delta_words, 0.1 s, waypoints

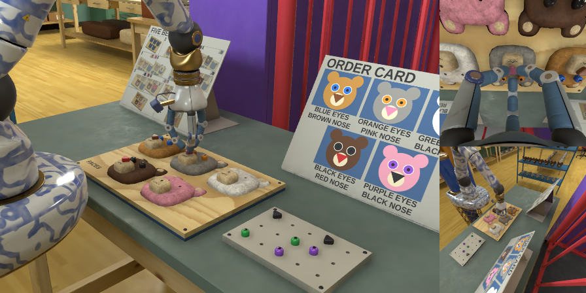R -72 410 1002, 0 100 0, -27 0 96, 15, tips 0 -15 146, 14 8 146, -14 8 146. Base. Camera 488, 0 38 92, 100 0 0

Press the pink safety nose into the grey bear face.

R down 3 tipaway 0 close 10t500505500i495497500m505497500 B500500500
